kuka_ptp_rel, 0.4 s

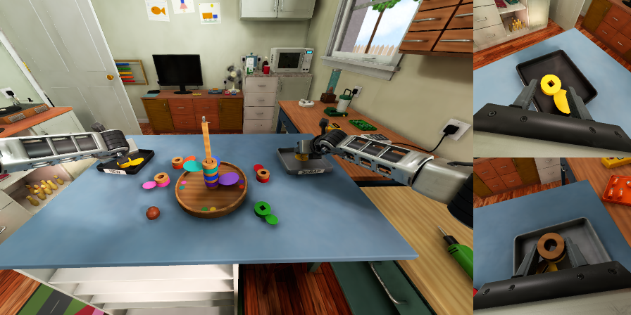R joints 79 28 -91 58 -123 35 38, 727 -191 56, 75 13 -64, 17 -99 0, 49. L joints 93 64 -113 83 -140 61 92, 566 536 65, 49 58 -65, 76 -65 0, 58. Torso joints 360. Base. Head 8 36. Camera 126 12 429, 80 11 -59, 14 -99 0

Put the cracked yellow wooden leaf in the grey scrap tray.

R: PTP_REL {A1 -2.88, A2 -1.01, A3 -0.14, A4 -2.46, A5 -1.87, A6 -2.99, A7 0.65}
R: GRIP(42.0)
L: PTP_REL {A1 -4.45, A2 -3.57, A3 0.04, A4 -9.11, A5 0.40, A6 -6.35, A7 -0.25}
L: GRIP(56.8)
